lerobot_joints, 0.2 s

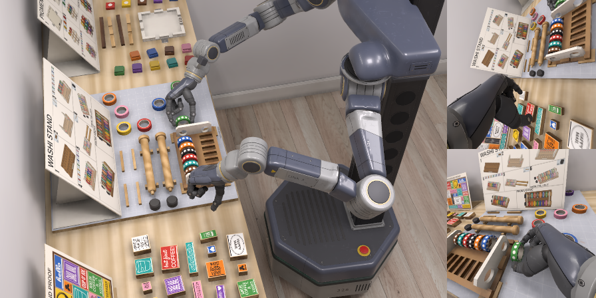R joints 48 45 -84 86 65 -36 37, 549 -29 43, -5 74 -67, 100 7 0, 26, tips 15 17 124, 15 72 125, 7 45 63, -11 43 56, -22 42 51. L joints 77 72 -74 97 75 -66 -33, 521 369 162, 22 26 -94, -75 66 0, 34, tips 15 -13 124, 15 -80 126, 6 -44 74, -10 -40 66, -21 -39 60. Torso joints 545. Base. Camera 567 1299 1476, -7 -64 -77, -99 13 -2
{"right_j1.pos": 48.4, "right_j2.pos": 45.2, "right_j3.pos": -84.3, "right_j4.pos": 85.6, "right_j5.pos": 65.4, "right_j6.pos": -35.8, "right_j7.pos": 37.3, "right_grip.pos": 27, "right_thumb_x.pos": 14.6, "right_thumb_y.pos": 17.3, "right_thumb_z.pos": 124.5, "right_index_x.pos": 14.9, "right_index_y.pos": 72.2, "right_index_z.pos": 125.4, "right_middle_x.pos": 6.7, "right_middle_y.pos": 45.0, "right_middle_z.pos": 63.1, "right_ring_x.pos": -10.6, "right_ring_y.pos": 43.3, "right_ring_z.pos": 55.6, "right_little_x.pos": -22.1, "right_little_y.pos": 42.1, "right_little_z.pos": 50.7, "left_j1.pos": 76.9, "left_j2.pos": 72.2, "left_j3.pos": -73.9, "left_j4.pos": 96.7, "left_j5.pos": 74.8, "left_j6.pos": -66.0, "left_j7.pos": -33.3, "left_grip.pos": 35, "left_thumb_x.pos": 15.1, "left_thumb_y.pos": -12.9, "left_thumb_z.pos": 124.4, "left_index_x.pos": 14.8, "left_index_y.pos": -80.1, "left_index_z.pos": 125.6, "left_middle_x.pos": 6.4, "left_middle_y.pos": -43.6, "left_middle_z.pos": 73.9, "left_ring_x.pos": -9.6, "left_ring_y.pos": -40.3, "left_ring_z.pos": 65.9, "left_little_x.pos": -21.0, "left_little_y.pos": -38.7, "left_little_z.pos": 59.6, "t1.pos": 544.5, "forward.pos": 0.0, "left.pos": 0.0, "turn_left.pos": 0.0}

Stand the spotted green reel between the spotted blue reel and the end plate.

{"right_j1.pos": 47.2, "right_j2.pos": 46.5, "right_j3.pos": -84.3, "right_j4.pos": 86.9, "right_j5.pos": 60.3, "right_j6.pos": -38.1, "right_j7.pos": 41.3, "right_grip.pos": 28, "right_thumb_x.pos": 14.6, "right_thumb_y.pos": 15.7, "right_thumb_z.pos": 124.5, "right_index_x.pos": 14.7, "right_index_y.pos": 73.6, "right_index_z.pos": 125.4, "right_middle_x.pos": 6.8, "right_middle_y.pos": 45.1, "right_middle_z.pos": 63.0, "right_ring_x.pos": -10.3, "right_ring_y.pos": 42.8, "right_ring_z.pos": 55.6, "right_little_x.pos": -21.6, "right_little_y.pos": 41.7, "right_little_z.pos": 51.2, "left_j1.pos": 76.9, "left_j2.pos": 72.2, "left_j3.pos": -73.9, "left_j4.pos": 96.7, "left_j5.pos": 74.8, "left_j6.pos": -66.0, "left_j7.pos": -33.3, "left_grip.pos": 35, "left_thumb_x.pos": 15.0, "left_thumb_y.pos": -13.0, "left_thumb_z.pos": 124.4, "left_index_x.pos": 15.2, "left_index_y.pos": -80.7, "left_index_z.pos": 125.6, "left_middle_x.pos": 6.4, "left_middle_y.pos": -43.1, "left_middle_z.pos": 73.7, "left_ring_x.pos": -9.6, "left_ring_y.pos": -40.3, "left_ring_z.pos": 66.1, "left_little_x.pos": -20.8, "left_little_y.pos": -38.7, "left_little_z.pos": 59.6, "t1.pos": 544.5, "forward.pos": 0.0, "left.pos": 0.1, "turn_left.pos": 0.0}
